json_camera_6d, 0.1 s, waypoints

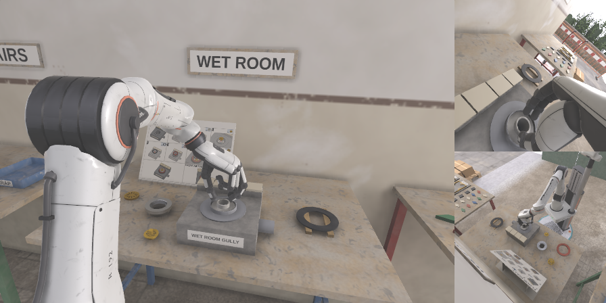R -16 138 838, -2 94 35, 100 0 5, 36, tips 21 38 177, 34 94 178, 9 95 178, -14 57 94, -31 55 84. Base. Camera 548, 3 -94 -35
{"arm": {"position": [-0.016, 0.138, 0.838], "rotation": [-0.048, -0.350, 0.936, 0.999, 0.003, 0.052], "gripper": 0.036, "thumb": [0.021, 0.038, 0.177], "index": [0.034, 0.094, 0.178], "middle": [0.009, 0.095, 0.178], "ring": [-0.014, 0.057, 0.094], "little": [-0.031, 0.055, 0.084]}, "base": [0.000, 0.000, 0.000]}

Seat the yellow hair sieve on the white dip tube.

{"arm": {"position": [-0.027, 0.136, 0.834], "rotation": [-0.044, -0.342, 0.939, 0.999, 0.005, 0.049], "gripper": 0.020, "thumb": [0.021, 0.047, 0.177], "index": [0.033, 0.084, 0.178], "middle": [0.009, 0.086, 0.178], "ring": [-0.014, 0.057, 0.094], "little": [-0.030, 0.055, 0.084]}, "base": [0.000, 0.000, 0.000]}
